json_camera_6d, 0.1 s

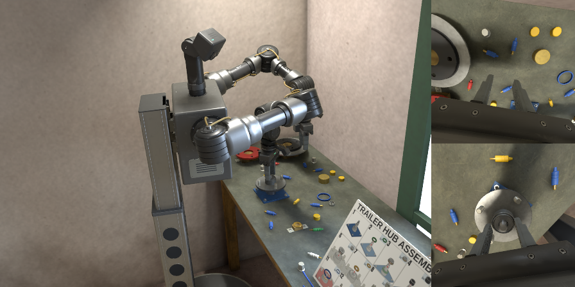R 235 134 1725, 9 90 42, -49 41 -77, 45. L 406 7 1852, 9 90 43, 17 41 -90, 39. Base. Camera 971, -9 -90 -43
{"right": {"position": [0.235, 0.134, 1.725], "rotation": [0.869, 0.133, -0.477, -0.486, 0.410, -0.772], "gripper": 0.045}, "left": {"position": [0.406, 0.007, 1.852], "rotation": [0.981, -0.151, 0.118, 0.171, 0.409, -0.896], "gripper": 0.039}, "base": [0.000, 0.000, 0.000]}

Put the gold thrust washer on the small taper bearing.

{"right": {"position": [0.235, 0.124, 1.719], "rotation": [0.869, 0.133, -0.477, -0.486, 0.410, -0.772], "gripper": 0.045}, "left": {"position": [0.406, 0.007, 1.852], "rotation": [0.981, -0.151, 0.118, 0.171, 0.409, -0.896], "gripper": 0.039}, "base": [0.000, 0.000, 0.000]}
